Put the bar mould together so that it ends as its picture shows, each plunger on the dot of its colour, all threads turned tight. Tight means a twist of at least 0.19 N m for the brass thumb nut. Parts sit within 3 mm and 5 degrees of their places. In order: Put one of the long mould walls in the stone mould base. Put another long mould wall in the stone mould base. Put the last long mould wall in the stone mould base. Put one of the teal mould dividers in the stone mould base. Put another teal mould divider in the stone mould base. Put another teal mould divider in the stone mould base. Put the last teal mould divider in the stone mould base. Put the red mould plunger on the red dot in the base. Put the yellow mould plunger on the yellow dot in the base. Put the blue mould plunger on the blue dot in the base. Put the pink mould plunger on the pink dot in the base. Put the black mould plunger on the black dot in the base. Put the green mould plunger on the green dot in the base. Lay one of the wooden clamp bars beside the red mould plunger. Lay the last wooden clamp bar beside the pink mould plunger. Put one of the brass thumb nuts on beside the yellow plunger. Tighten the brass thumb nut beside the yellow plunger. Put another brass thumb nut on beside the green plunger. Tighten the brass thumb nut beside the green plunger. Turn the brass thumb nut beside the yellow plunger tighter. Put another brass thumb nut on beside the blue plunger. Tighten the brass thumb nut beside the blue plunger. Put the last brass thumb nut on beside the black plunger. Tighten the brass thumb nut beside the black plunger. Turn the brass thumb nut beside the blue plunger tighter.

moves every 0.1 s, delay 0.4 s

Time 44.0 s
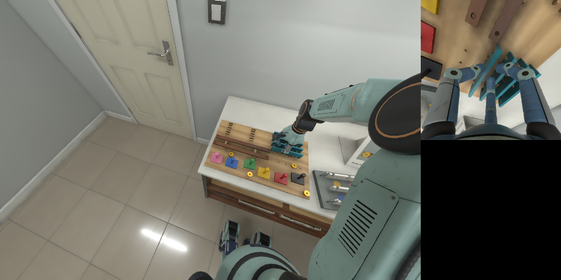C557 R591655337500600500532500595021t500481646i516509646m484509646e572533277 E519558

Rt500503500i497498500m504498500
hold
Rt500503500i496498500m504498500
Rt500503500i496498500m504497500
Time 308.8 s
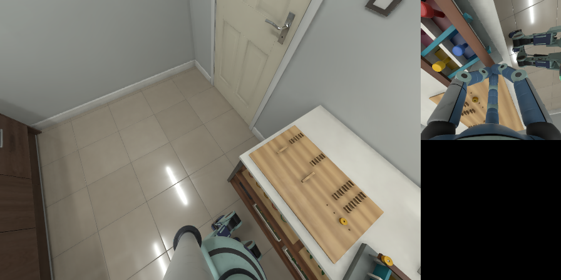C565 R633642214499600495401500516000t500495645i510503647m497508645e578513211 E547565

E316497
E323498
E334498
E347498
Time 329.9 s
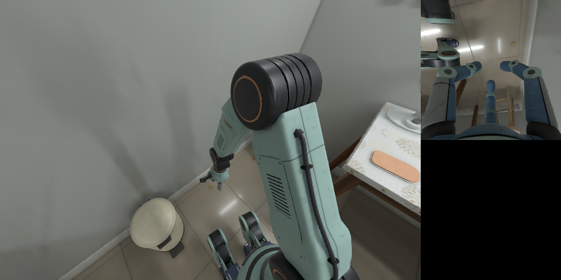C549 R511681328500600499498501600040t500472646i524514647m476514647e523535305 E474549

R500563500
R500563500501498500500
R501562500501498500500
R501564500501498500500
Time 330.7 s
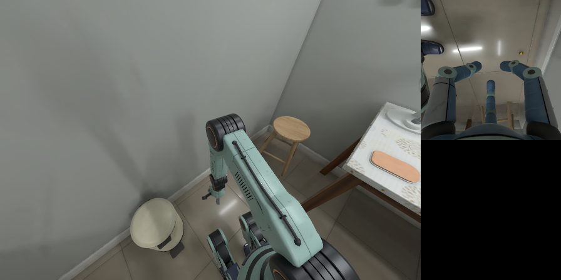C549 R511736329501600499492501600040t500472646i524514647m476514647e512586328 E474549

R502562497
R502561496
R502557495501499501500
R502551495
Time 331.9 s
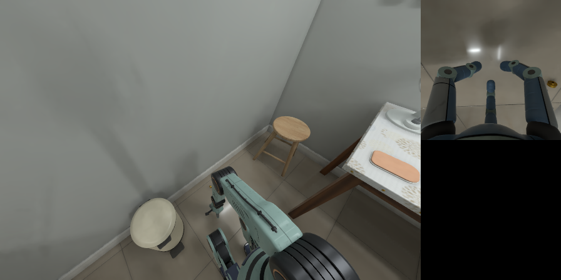C549 R512796326500600500489500599040t500472646i524514647m476514647e517647318 E474549

B507498502
B519493504
B533489507
B544485510
B552482512
B556481513
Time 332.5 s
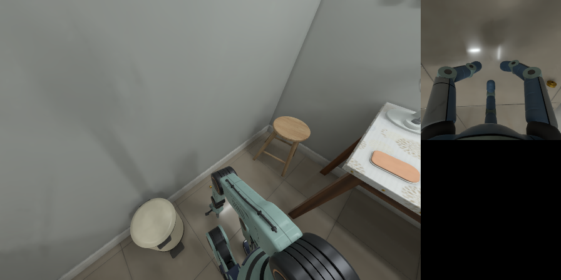C548 R512795327500600500489500599040t500472646i524514647m476514647e516647320 E474549

B558481513
B555482512
B549483511
B540486509
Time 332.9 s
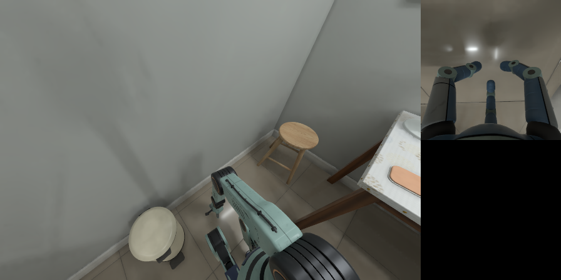C548 R512795326500600500489500599040t500472646i524514647m476514647e516647321 E474549

B528490506
B515495504
hold
hold
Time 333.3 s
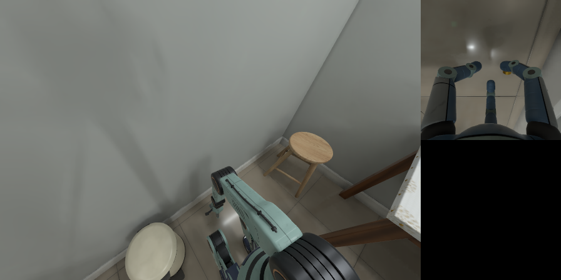C549 R512796325500600500489500599040t500472646i524514647m476514647e516646319 E474549

hold
hold
hold
R501509503
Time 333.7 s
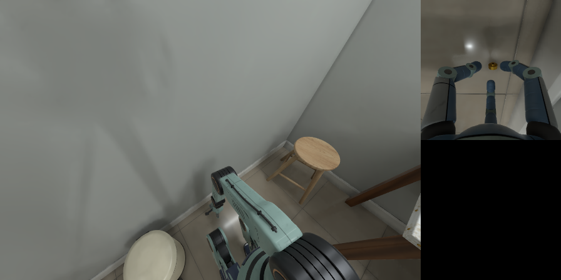C549 R512795326500600500489500599040t500472646i524514647m476514647e517647318 E474549

R501518506
R502522506500499500500
R501521505
R500519503
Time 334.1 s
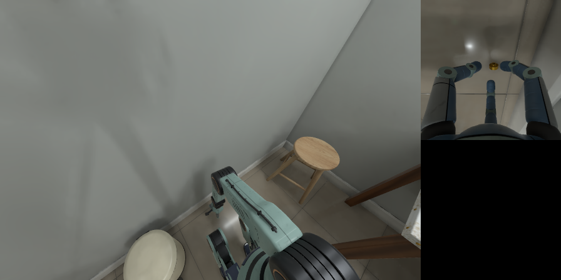C549 R512797327500600500489500599040t500472646i524514647m476514647e517648317 E474549

R499515501
R498509498
R497503497
R496500497
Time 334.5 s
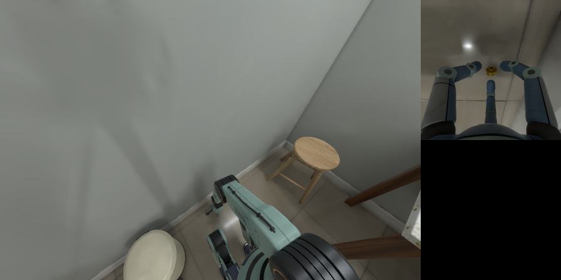C549 R513806329500600499488501599040t500472646i524514647m476514647e521659311 E474549

R495499497
R496496497
R497492498
R499488499
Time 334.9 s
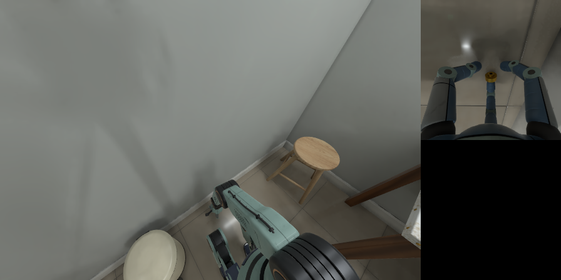C549 R511808328500600500488500599040t500472646i524514647m476514647e521661309 E474549

R500486500
R500490500
hold
hold
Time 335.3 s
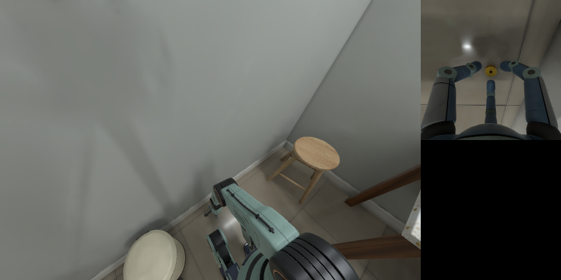C549 R510805327500600500488500599040t500472646i524514647m476514647e519657311 E474549

hold
hold
hold
hold
R502509503500493500500
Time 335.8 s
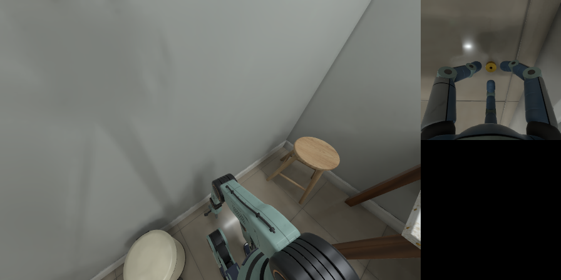C549 R510803327500600500488500599040t500472646i524514647m476514647e518654313 E474549

R504517505500487500500
R504519503500489500500
R501516501
R500510500
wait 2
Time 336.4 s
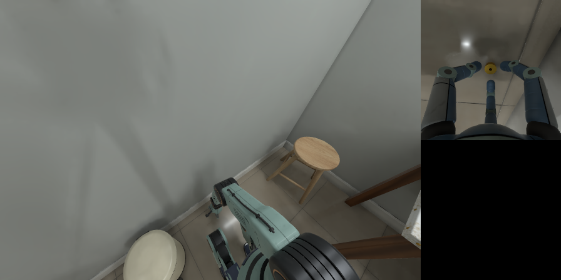C549 R511808328500600499476501597040t500472646i524514647m476514647e521661309 E474549

hold
Rt500504500i496497500m504497500
hold
Rt500504500i496497500m504497500
Rt500504500i495498500m505498500
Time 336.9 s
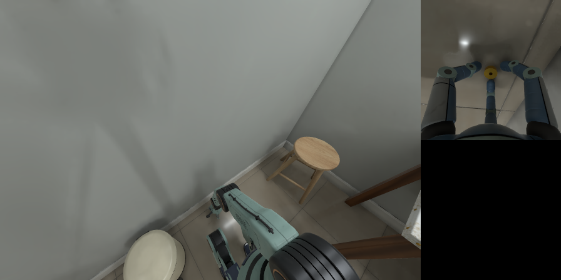C549 R511811328500600500475500597040t500472646i524514647m476514647e522665306 E474549

Rt500504500i495498500m505498500
Rt500504500i495498500m505498500
Rt500504500i495497500m505497500
Rt500499500i498498500m501499500
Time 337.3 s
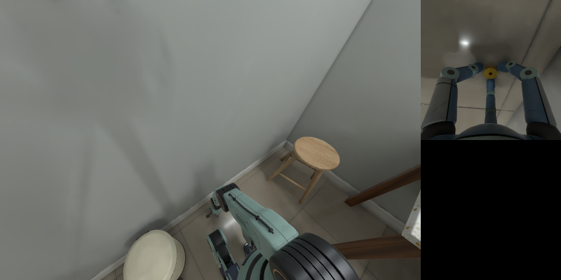C549 R511811328500600500475500597029t500477646i519511647m480511647e522665306 E474549

Rt500503498i495497497m505497497
Rt500508496i490494494m511494494
Rt500512495i486493492m514492492
Rt500511496i487493493
R500495500t500510496
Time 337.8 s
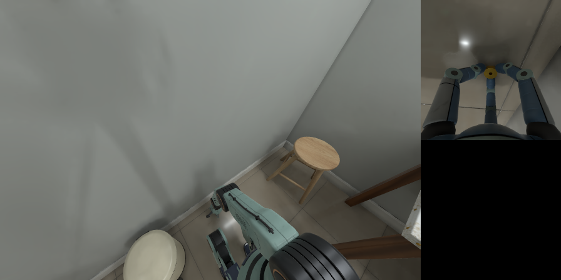C549 R511810328500600500475500597022t500479647i516509647m484509647e522664307 E474549

R500486501
R499479501
R499474500
R500474499500500500500
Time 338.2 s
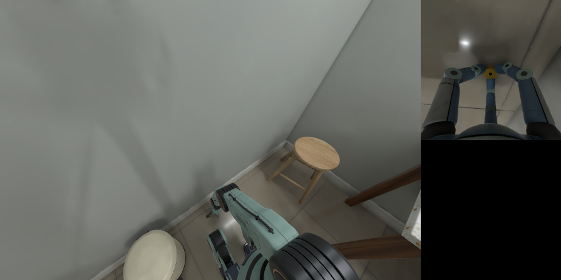C549 R511810328500600500475500597019t500481646i515508646m485509646e522664307 E474549

R500477500
R500485500
R500493500
hold
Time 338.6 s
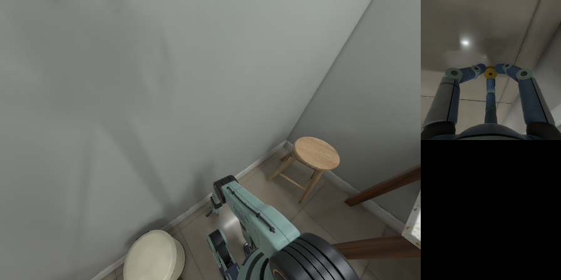C549 R511801328500600500475500597019t500481646i515508646m485509646e518651316 E474549

R500500500
hold
hold
R500499500
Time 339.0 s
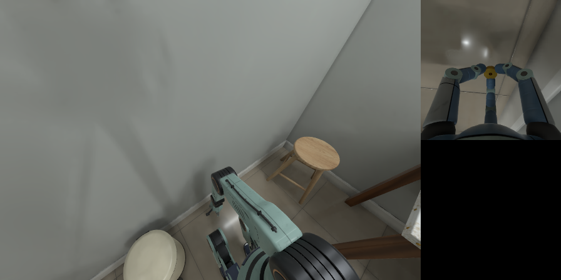C549 R511795328500600500475500597019t500481646i515508646m485509646e517647318 E474549

R500496500e500496500
R500491500e500491499
R500485500e501485498
R500480500e501480498
R500474501e501475499
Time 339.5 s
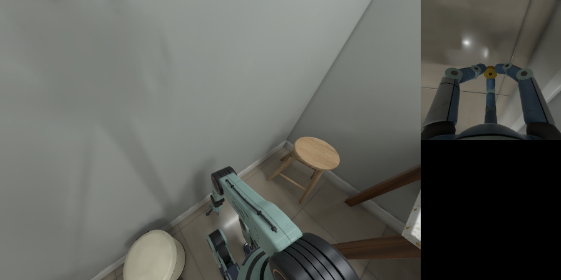C549 R511795328500600500475500597019t500481646i515508646m485509646e517646318 E474549

R500473501e501473499
R500475501e502476497
R500480500500500500500e503481494
R500480500e503481494
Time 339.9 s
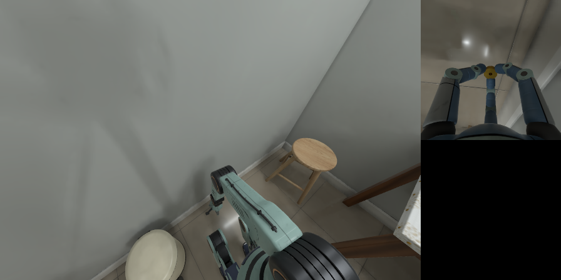C549 R510793330500600500475500597019t500481646i515508646m485509646e516645319 E474549

R499478500e502479495
R500480500e502481495
R500482500e503483495
R500481500e502482496
